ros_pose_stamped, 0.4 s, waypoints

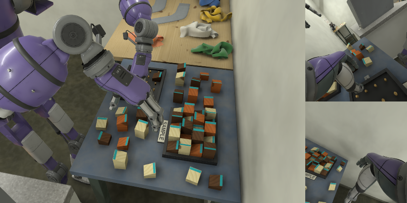R 562 -166 308, 0 0 -100, 100 0 0, 96, tips 15 -12 123, 21 106 124, 4 106 125, -13 107 122. L 429 149 90, -1 0 -100, -16 99 0, 51, tips 15 -13 125, 24 -80 125, 7 -79 125, -10 -40 66. Base. Camera 732 -508 730, -24 66 -71, 94 34 -1
right_pose: {position: {x: 0.5623, y: -0.1657, z: 0.3085}, orientation: {x: 0.707, y: 0.707, z: 0.000, w: 0.001}}
right_gripper: {position: 0.0960}
right_thumb: {thumb_x: 0.0149, thumb_y: -0.0120, thumb_z: 0.1231}
right_index: {index_x: 0.0211, index_y: 0.1056, index_z: 0.1242}
right_middle: {middle_x: 0.0039, middle_y: 0.1063, middle_z: 0.1253}
right_ring: {ring_x: -0.0126, ring_y: 0.1067, ring_z: 0.1216}
left_pose: {position: {x: 0.4293, y: 0.1488, z: 0.0900}, orientation: {x: 0.078, y: -0.997, z: -0.001, w: 0.007}}
left_gripper: {position: 0.0510}
left_thumb: {thumb_x: 0.0148, thumb_y: -0.0134, thumb_z: 0.1246}
left_index: {index_x: 0.0237, index_y: -0.0796, index_z: 0.1254}
left_middle: {middle_x: 0.0068, middle_y: -0.0793, middle_z: 0.1253}
left_ring: {ring_x: -0.0101, ring_y: -0.0400, ring_z: 0.0656}
base: {forward: 0.0000, left: 0.0000, turn_left: 0.000}

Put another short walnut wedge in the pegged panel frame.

right_pose: {position: {x: 0.5624, y: -0.1656, z: 0.3086}, orientation: {x: 0.707, y: 0.707, z: 0.000, w: 0.000}}
left_pose: {position: {x: 0.3998, y: -0.0077, z: 0.0909}, orientation: {x: 0.084, y: -0.996, z: 0.001, w: 0.002}}
left_gripper: {position: 0.0508}
left_thumb: {thumb_x: 0.0149, thumb_y: -0.0137, thumb_z: 0.1246}
left_index: {index_x: 0.0237, index_y: -0.0798, index_z: 0.1254}
left_middle: {middle_x: 0.0068, middle_y: -0.0790, middle_z: 0.1252}
left_ring: {ring_x: -0.0101, ring_y: -0.0401, ring_z: 0.0655}
